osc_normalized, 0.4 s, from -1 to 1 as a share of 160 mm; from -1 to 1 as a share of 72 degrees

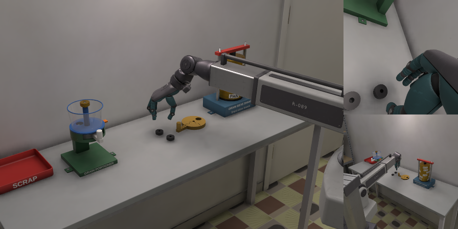R 768 -35 74, 2 -4 -100, 89 46 0, 42, tips 15 19 122, 21 76 123, 4 76 123, -13 77 120, -28 77 107. Camera -3 1144 765, 47 -77 -44, -85 -52 0

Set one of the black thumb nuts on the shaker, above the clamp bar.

[0.029, 0.083, -0.163, 0.011, 0.009, 0.027, 0.08, 0.000, 0.000, 0.000, 0.000, 0.000, 0.000, 0.000, 0.000, 0.000, 0.000, 0.000, 0.000, 0.000, 0.000, 0.000]
